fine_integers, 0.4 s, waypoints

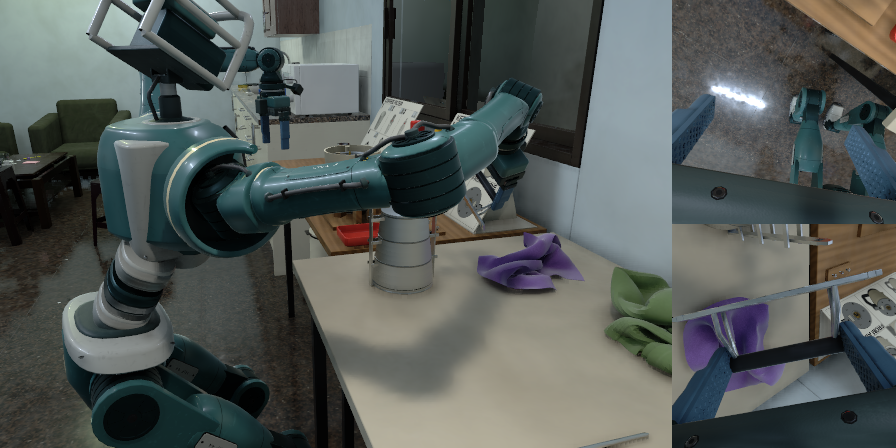R 529 -279 218, 33 54 -77, 9 80 59, 89. L 366 312 234, 0 0 -100, 0 -100 0, 110. Base. Camera -186 -929 455, 48 81 -32, 86 -52 -1
52855,-27861,21806,2696,26989,8703,8901,36606,31159,23401,31414,18,3,11000,0,0,0

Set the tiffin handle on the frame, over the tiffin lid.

49830,-27188,23475,-3937,25552,8336,7928,36610,31167,23397,31417,18,9,11000,5,6,0
